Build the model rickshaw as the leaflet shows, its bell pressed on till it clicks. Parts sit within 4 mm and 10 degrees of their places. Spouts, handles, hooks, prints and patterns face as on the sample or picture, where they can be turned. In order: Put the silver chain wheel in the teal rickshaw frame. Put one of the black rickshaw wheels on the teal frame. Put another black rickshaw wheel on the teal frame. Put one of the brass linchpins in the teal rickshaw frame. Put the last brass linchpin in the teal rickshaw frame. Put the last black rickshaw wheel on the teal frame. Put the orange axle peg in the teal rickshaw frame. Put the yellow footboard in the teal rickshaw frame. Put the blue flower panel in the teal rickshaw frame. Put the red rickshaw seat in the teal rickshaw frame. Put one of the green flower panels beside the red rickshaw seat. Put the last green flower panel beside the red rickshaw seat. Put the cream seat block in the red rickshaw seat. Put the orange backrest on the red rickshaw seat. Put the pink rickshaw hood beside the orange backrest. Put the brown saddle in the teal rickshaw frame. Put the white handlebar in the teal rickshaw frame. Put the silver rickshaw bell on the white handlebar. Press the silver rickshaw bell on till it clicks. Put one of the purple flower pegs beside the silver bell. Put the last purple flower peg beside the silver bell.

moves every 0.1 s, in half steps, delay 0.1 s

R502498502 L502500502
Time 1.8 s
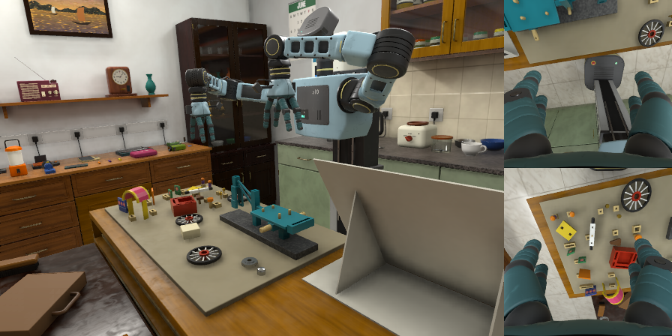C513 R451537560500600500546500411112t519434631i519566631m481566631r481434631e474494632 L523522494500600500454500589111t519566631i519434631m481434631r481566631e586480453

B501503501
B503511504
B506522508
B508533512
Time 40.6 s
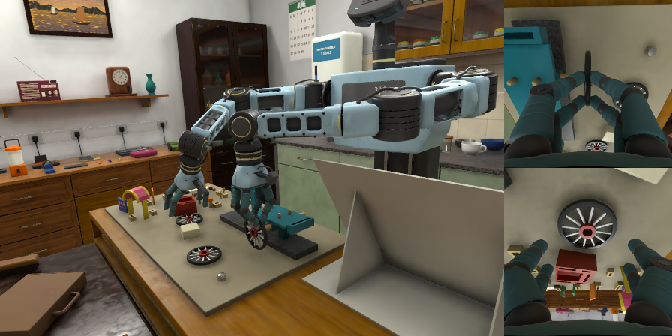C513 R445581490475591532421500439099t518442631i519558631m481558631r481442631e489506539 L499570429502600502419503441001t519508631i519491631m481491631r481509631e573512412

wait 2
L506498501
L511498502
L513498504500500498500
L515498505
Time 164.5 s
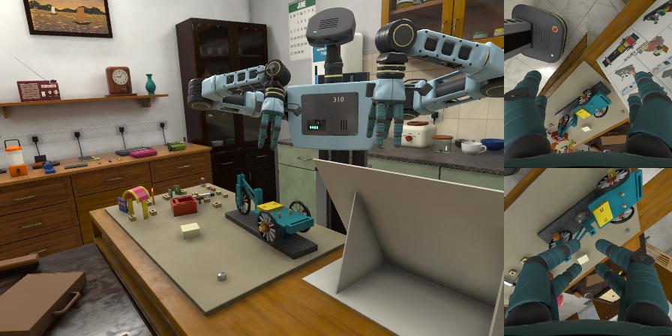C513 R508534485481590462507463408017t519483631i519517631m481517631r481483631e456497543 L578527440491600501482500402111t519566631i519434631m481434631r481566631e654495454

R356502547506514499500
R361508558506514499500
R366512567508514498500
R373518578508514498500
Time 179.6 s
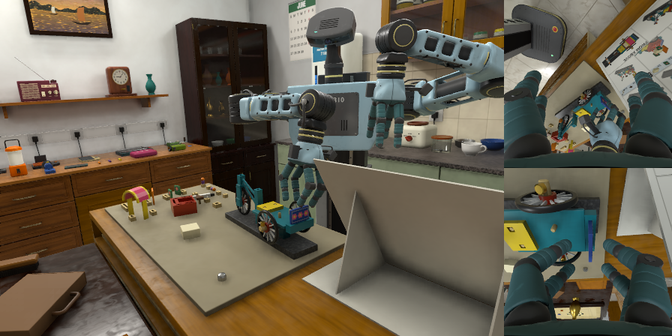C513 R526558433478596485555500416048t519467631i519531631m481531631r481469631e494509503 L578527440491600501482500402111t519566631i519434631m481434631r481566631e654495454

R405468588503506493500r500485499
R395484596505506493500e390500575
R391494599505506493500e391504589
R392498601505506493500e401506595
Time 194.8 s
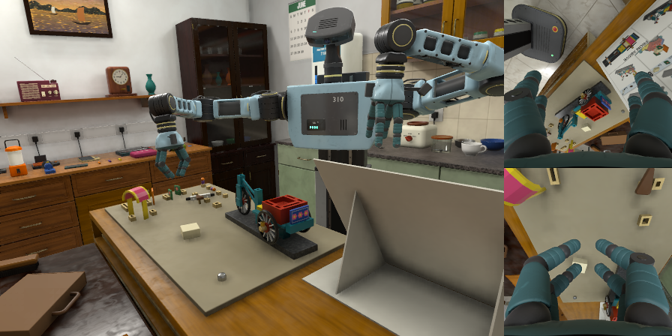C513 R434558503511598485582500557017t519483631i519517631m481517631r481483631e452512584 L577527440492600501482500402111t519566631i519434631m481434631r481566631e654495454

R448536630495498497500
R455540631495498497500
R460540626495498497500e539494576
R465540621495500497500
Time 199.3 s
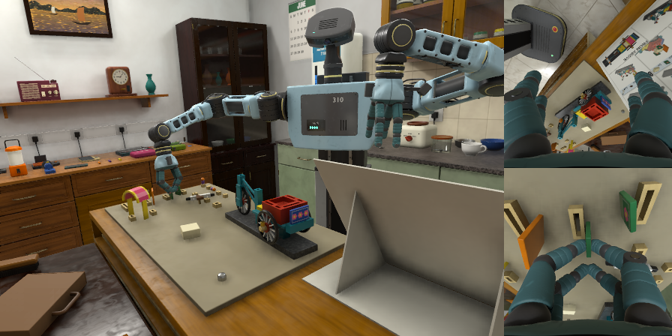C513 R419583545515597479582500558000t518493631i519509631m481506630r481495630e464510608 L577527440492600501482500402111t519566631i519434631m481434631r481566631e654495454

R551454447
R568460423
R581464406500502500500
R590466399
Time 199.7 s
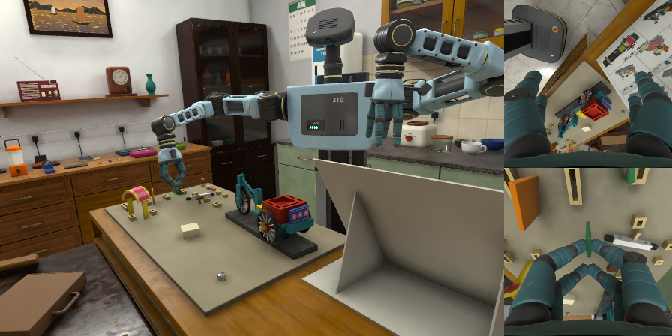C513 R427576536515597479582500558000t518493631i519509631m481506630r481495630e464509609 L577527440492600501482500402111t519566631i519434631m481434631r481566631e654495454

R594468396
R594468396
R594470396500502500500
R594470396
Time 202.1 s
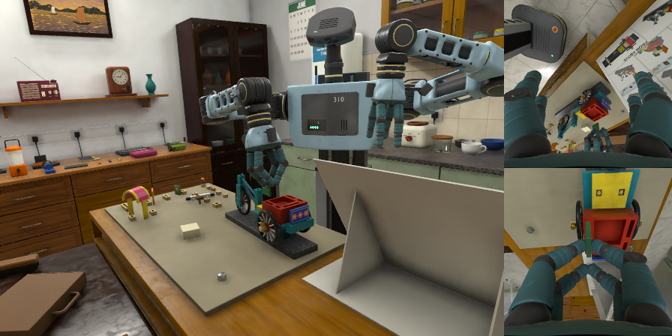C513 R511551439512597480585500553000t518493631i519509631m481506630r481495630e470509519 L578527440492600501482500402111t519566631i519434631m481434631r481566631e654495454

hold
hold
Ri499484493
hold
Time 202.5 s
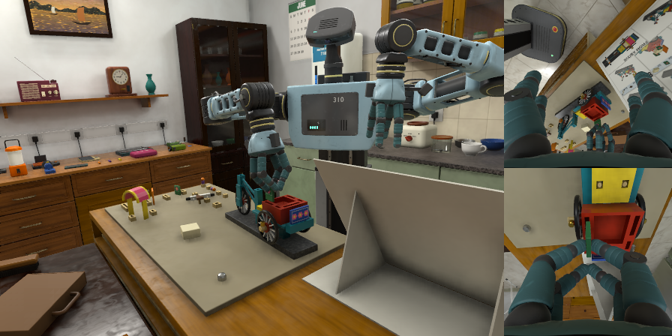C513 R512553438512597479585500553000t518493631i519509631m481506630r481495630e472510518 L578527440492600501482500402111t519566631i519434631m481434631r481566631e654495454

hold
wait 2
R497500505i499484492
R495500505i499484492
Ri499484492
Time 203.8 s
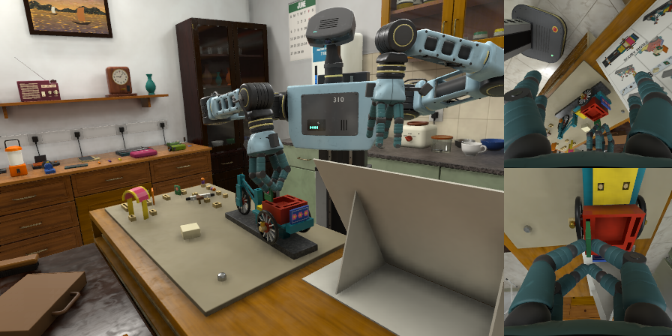C513 R511554438513597479585500553000t518493631i519509631m481506630r481495630e471510518 L578527440491600501482500402111t519566631i519434631m481434631r481566631e654495454

R498510502i498484492
R498512502i498484492
R498512502i498484492
R501512504i498484492
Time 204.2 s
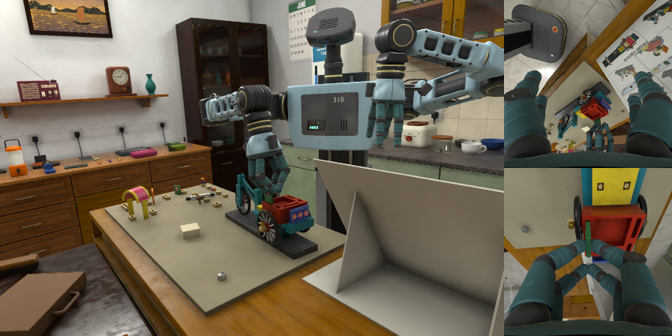C513 R511555438515596478585499553000t518493631i519509631m481506630r481495630e470511519 L578527440491600501482500402111t519566631i519434631m481434631r481566631e654495454

R501512504i498484492
R501512504i498484492
R500512502i498484492
R500510502i498484492
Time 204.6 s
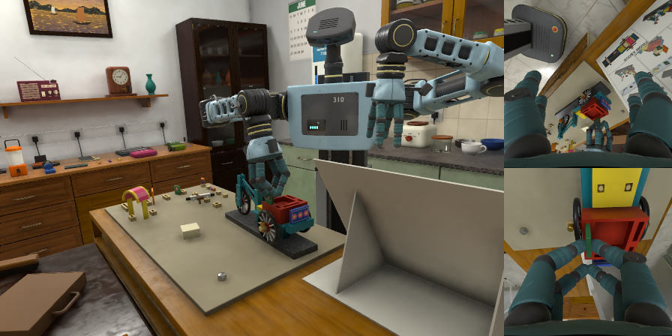C513 R511557438515596478585499553000t518493631i519509631m481506630r481495630e470512519 L578527440491600501482500402111t519566631i519434631m481434631r481566631e654495454

Ri498484492
Ri498484492
Ri498484492
Ri498484492
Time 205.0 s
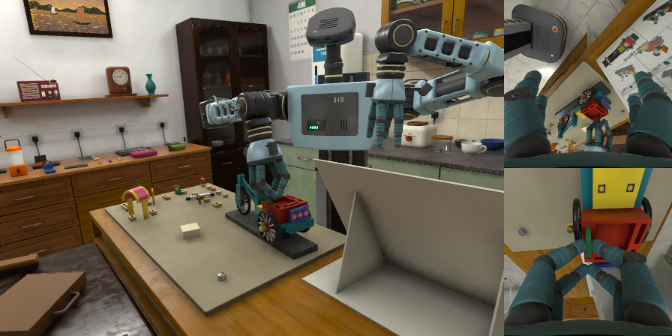C513 R511558438515596478585499553000t518493631i519509631m481506630r481495630e470513519 L578527440491600501482500402111t519566631i519434631m481434631r481566631e654495454

Ri498484492
Rt500508496i498488494m500490495r500510495
Rt500503499i499496499m500497499r500503499
Rt500499500i500501500m500501500r500499500
Rt500497500i500503500m500503500r500497500
Rt500495500i500505500m500505500r500495500
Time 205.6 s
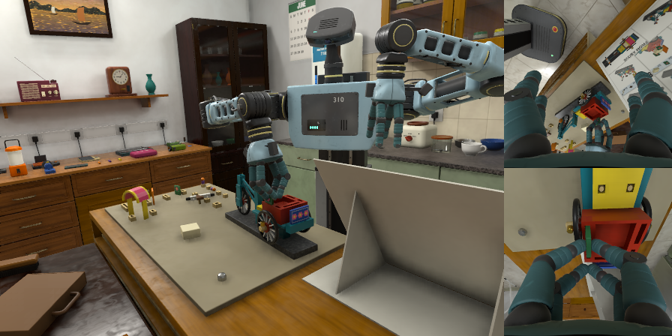C513 R511558438515596478585499553002t518492631i519510631m481507630r481493630e470513519 L578527440491600501482500402111t519566631i519434631m481434631r481566631e654495454

Rt500493500i500507500m500507500r500493500
Ri500504500m500507501r500493501
Rt500497500
hold
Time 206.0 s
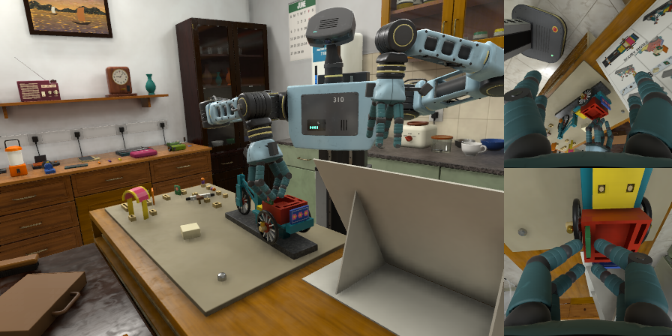C513 R511559438515596478585499553015t518485631i519516631m481513630r481487630e470513519 L578527440491600501482500402111t519566631i519434631m481434631r481566631e654495454

hold
Rm500501500r500499500
hold
hold
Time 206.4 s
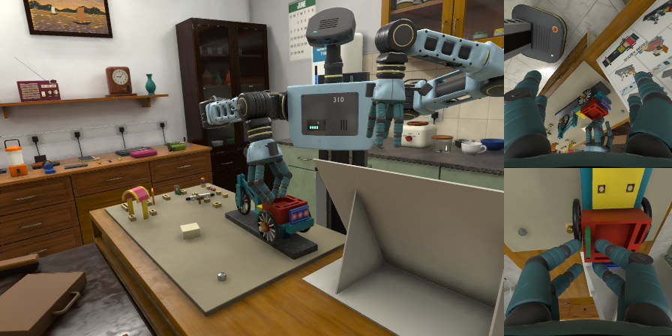C513 R511558438515596478585499553016t518484631i519516631m481516631r481485631e470513519 L578527440491600501482500402111t519566631i519434631m481434631r481566631e654495454

hold
hold
R497478507
R491458514500504500500t500499500i500501500m500501500r500499500
R474448536504516499500
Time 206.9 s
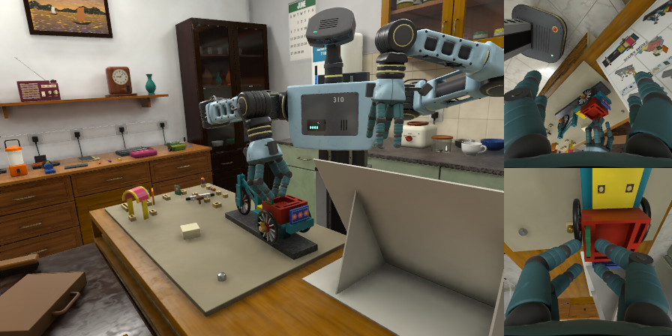C513 R511557438515596478585499553016t518484631i519516631m481516631r481484631e470513519 L578527440491600501482500402111t519566631i519434631m481434631r481566631e654495454

R457452561510534498500
R438468588513550495500e449482563
R425482605517560495500
R415492615518568497500
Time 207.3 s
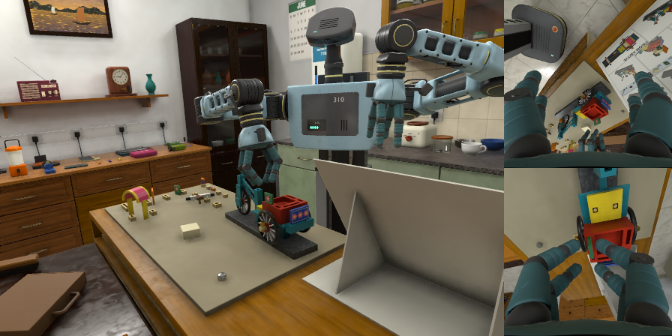C513 R504550448512597480593496536018t518483631i519517631m481517631r481483631e465510525 L578527440491600501482500402111t519566631i519434631m481434631r481566631e654495454

R412498621518570497500
R412500623518572498500
R412500623518574498500
R412500623516574499500
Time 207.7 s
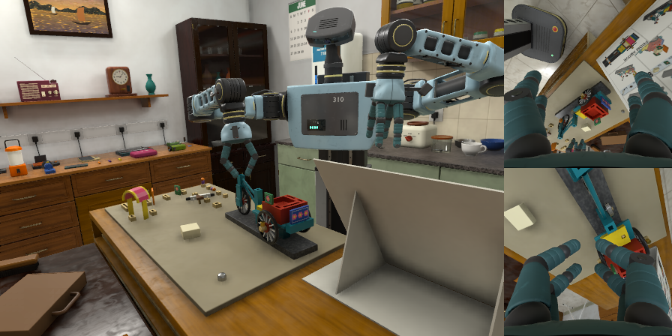C513 R490550466507599484600492498018t518483631i519517631m481517631r481483631e455509541 L577527440491600501482500402111t519566631i519434631m481434631r481566631e654495454

R412500623516574501500e474496617
R412500623515574501500
R412500623515574503500
R412500621513574504500
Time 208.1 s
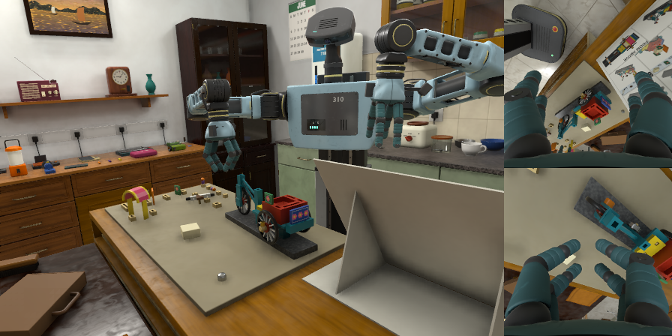C513 R475550486502599490590494458018t518483631i519517631m481517631r481483631e451509560 L577527440491600501482500402111t519566631i519434631m481434631r481566631e654495454

R412500621511574506500
R414500621511576506500
R414500623510576508500
R414500623510576508500
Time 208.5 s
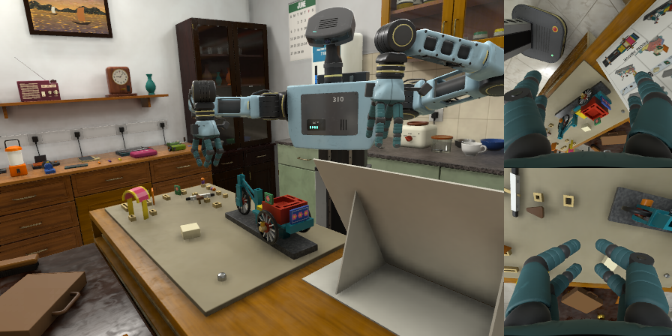C513 R461550505497600496566499425018t518483631i519517631m481517631r481483631e451510579 L577527440491600501482500402111t519566631i519434631m481434631r481566631e654495454

R412502623508574509500
R412508623506574511500
R414516621504574511500e542506590
R415528619505574513500e545508583
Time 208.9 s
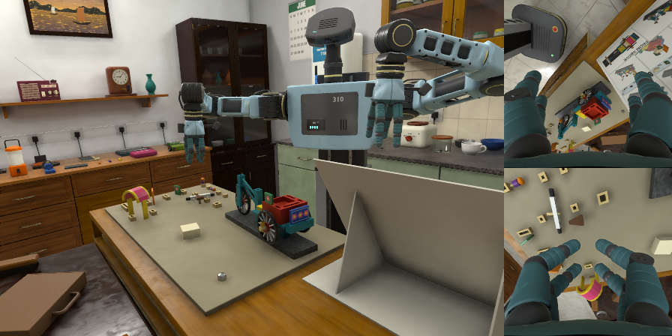C513 R447551524492600501530504405018t518483631i519517631m481517631r481483631e457510596 L577527440492600501482500402111t519566631i519434631m481434631r481566631e654495454

R419542616503574514500e547510574
R420554614503574516500e546506566
R422564611501574516500e544504559
R425566607500572518500
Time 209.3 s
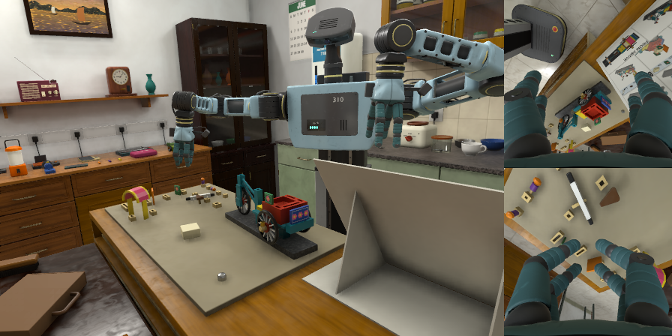C513 R433557542487599507490506401018t518483631i519517631m481517631r481483631e464512609 L577527440492600501482500402111t519566631i519434631m481434631r481566631e654495454

R430566601500570518500
R438564590499562516500
R448560576499554515500
R462556556498540513500
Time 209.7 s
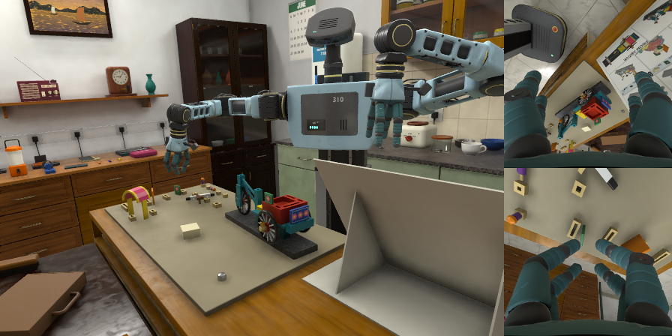C513 R422568558482598513454503411018t518483631i519517631m481517631r481483631e470511616 L577527440492600501482500402111t519566631i519434631m481434631r481566631e654495454

R475550538500526510500
R488536521499514506500
hold
hold
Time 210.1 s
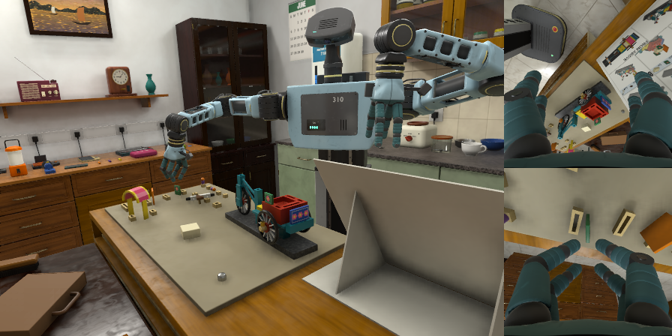C513 R418576564479597515441500419018t518483631i519517631m481517631r481483631e472511618 L577527440492600501482500402111t519566631i519434631m481434631r481566631e654495454

hold
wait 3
R504498499
R504498497
hold
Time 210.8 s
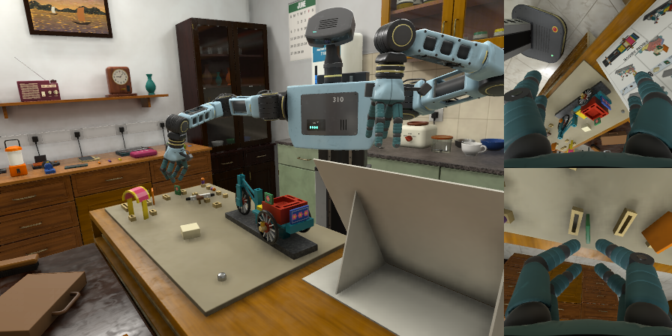C513 R418576564479597515441500420018t518483631i519517631m481517631r481483631e472511618 L577527440492600501482500402111t519566631i519434631m481434631r481566631e654495454

R504498499
hold
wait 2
R500512502500498500500
R499526504e496508499
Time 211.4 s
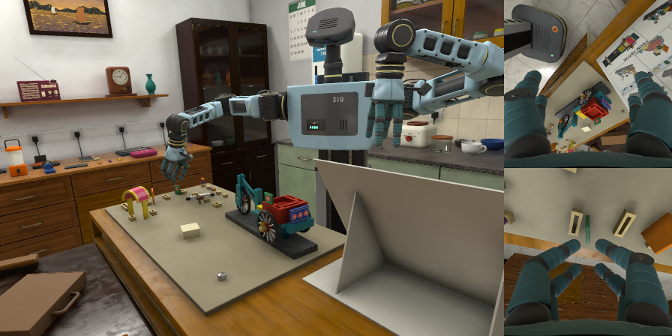C513 R418576563479597515441500419018t518483631i519517631m481517631r481483631e472511618 L577527440492600501482500402111t519566631i519434631m481434631r481566631e654495454

R497534505
R499536504
R499530504
R501522504
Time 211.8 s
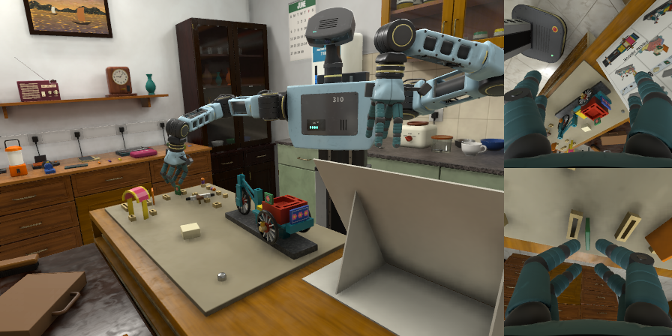C513 R417581564479597515441500419018t518483631i519517631m481517631r481483631e471512617 L577527440492600501482500402111t519566631i519434631m481434631r481566631e654495454

R501512504500500500500
hold
hold
Rt500505500i500495500m500495500r500505500
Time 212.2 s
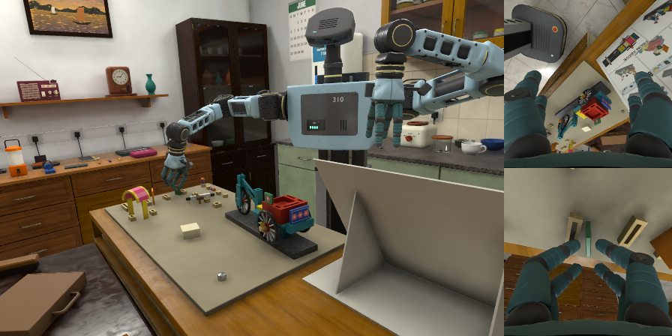C513 R417584564479597515441500419018t518483631i519517631m481517631r481483631e471512617 L577527440492600501482500402111t519566631i519434631m481434631r481566631e654495454

hold
Rt500505500i500495500
Rt500505500i500495500m500495500r500505500
Rt500505500i500495500m500495500r500505500
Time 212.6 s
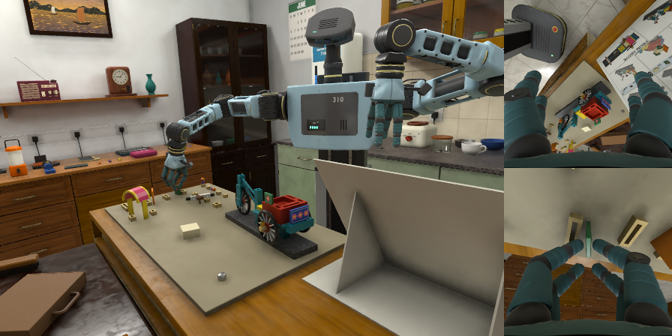C513 R417584564479597515441500419009t518488631i519513631m481513631r481487631e471512617 L577527440492600501482500402111t519566631i519434631m481434631r481566631e654495454

Rt500505500i500495500m500495500r500505500
Rt501500500i500499500m500495500r500505500
Rt500501499i500498499m500499500r500501500
Rt500505497i500491496m500494497r500506497
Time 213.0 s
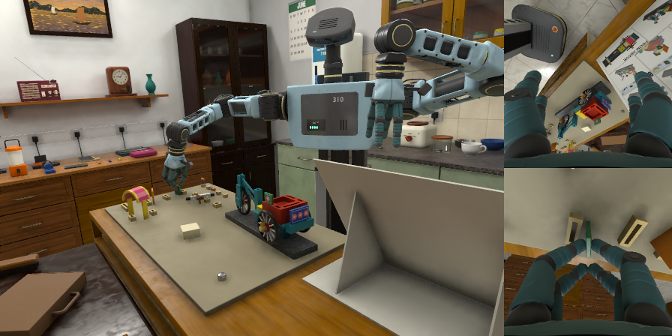C513 R417584564479597515441500419003t519491632i519510632m481507631r481493631e471512617 L577527440492600501482500402111t519566631i519434631m481434631r481566631e654495454

Rt500510496i500486494m500489494r500511494
Rt500512495i500482492m500485492r500515492
Ri500483492
Rr500513493
Rm500487493
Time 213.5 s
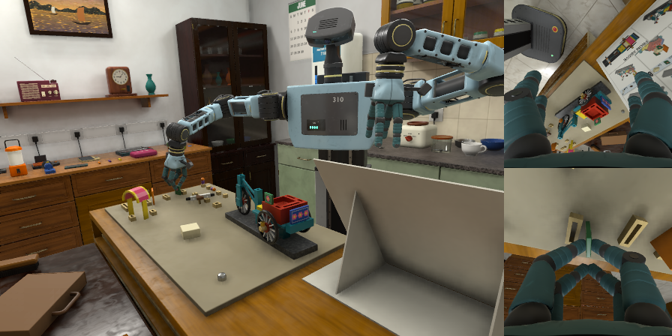C513 R417584564479597515441500419000t519493631i519509631m481506630r481495630e471512617 L577527440492600501482500402111t519566631i519434631m481434631r481566631e654495454

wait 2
R506478499
R511456496
R533436489500502500500
R555426481500504500500
R578420472500506500500
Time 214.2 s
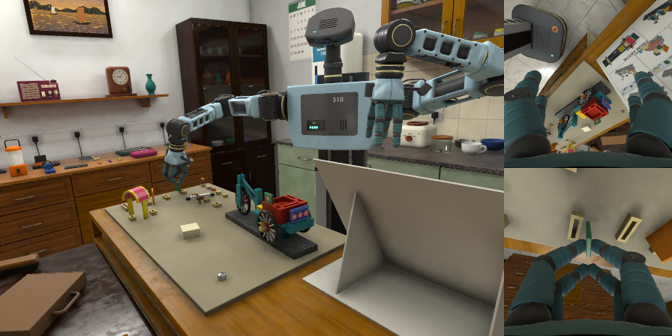C513 R419579564479597515441500419000t519493631i519509631m481506630r481495630e472511618 L577527440492600501482500402111t519566631i519434631m481434631r481566631e654495454

R595416467500508500500e510506510
R605414463500508500500
R608412460500510500500
R601412452500510500500
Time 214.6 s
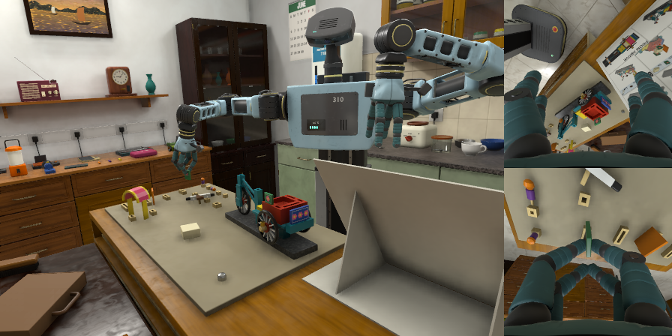C513 R432566558479597515438499421000t519493631i519509631m481506630r481495630e474512620 L577527440492600501482500402111t519566631i519434631m481434631r481566631e654495454

R592412441500510500500e457482459 Le500500500
R587422424502508500500e435478431
R586436408502508498500
R588456397500508498500
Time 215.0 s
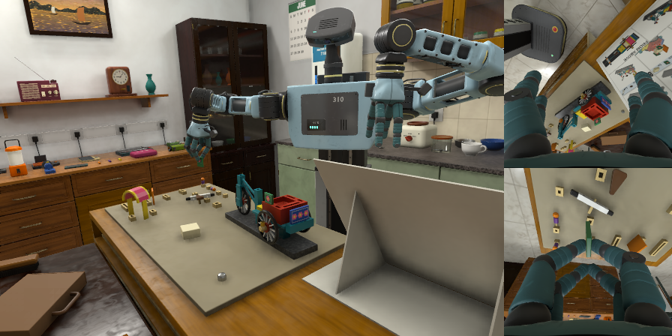C513 R447552549479596516434498425000t519493631i519509631m481506630r481495630e469510615 L577527440492600501482500402111t519566631i519434631m481434631r481566631e654494454

R594474396500508498500
R594488406
R592496417500506500500e449498378 Le500500502
R594502426500506500500
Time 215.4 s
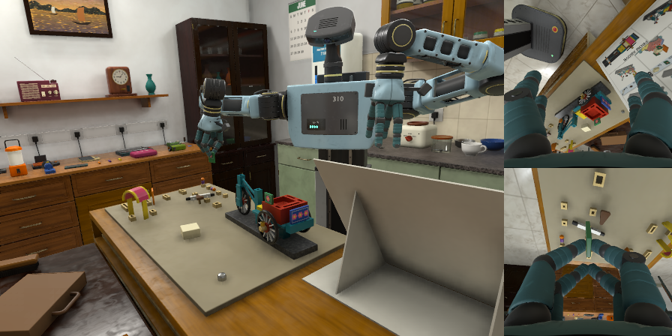C513 R461546533480596517431499427000t519493631i519509631m481506630r481495630e457509597 L577527440492600501482500402111t519566631i519434631m481434631r481566631e654494454

R604504428498508500500
R614508428498508500500
R622510427498508498500e491474353
R621510423500508498500e505458350
